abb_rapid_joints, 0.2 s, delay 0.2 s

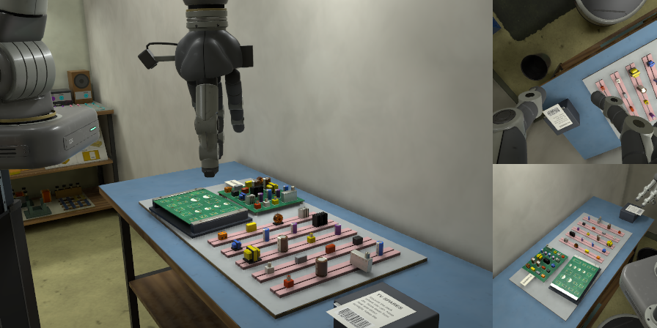R joints 26 17 -5 109 -16 64 -139, 484 -249 1126, 0 0 -100, 0 100 0, 64, tips 0 -54 184, 30 125 156, 0 33 183, -30 121 160. Torso joints 853. Base. Camera 580 -985 1301, -6 96 -27, 100 5 -3
MoveAbsJ [26.1,16.6,-5.0,108.8,-15.5,64.0,-139.2], vmax, fine, tool0;
g_MoveTo 63.6;
Set_thumb [0.0,-53.7,184.4];
Set_index [30.3,125.3,156.2];
Set_middle [0.0,33.2,183.5];
Set_ring [-30.3,121.2,160.1];
Set_torso [853.1];
Set_base [0.0,0.0,0.0];

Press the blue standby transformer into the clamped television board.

MoveAbsJ [22.8,15.0,-2.2,114.2,-14.5,59.5,-137.4], vmax, fine, tool0;
g_MoveTo 29.1;
Set_thumb [0.0,-26.9,176.3];
Set_index [30.3,124.4,157.0];
Set_middle [0.0,24.5,177.8];
Set_ring [-30.3,123.7,157.6];
Set_base [-0.1,0.0,0.0];
